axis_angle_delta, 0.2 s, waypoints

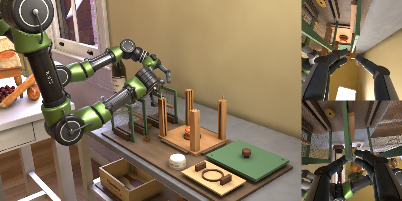R 538 -27 169, -4 81 -59, -100 -4 0, 13, tips 0 -16 145, 12 15 146, -12 14 146. L 706 -6 200, 3 -81 -59, 100 4 0, 18, tips 0 18 146, 12 -17 147, -12 -17 147. Base. Camera -236 -1290 688, 52 78 -34, 82 -57 -6

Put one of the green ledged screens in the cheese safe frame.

right position: 0.0 0.0 -0.4; rotation: -0.63 -0.04 -0.77 0.1; gripper: 0.7; thumb: 0.0 0.4 0.0; index: 0.0 -0.4 0.0; middle: 0.0 -0.4 0.0
left position: 0.0 0.0 0.0; gripper: 1.8; thumb: 0.0 0.0 0.0; index: 0.0 0.0 0.0; middle: 0.0 0.0 0.0
base: 0.0 0.0 0.0
